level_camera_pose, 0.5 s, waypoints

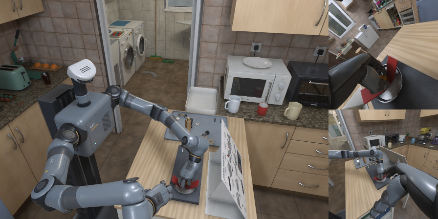R -52 706 499, -32 76 56, 87 1 49, 96, tips 17 -13 122, 29 106 123, 6 107 125, -18 107 121. L 102 955 730, 0 100 0, 55 0 84, 16, tips 18 -30 123, 25 -62 124, 6 -64 124, -13 -41 58. Base. Camera 1005, 0 56 83, 100 0 0
R487677375468576556587501549096t500500500i500500500m500500500r500500500 L526739432500600500555500584016t500500500i500500500m500500500r500500500 B500500500

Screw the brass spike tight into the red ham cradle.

L526737432500600500544500590021t500503500i500497500m500497499r500500501
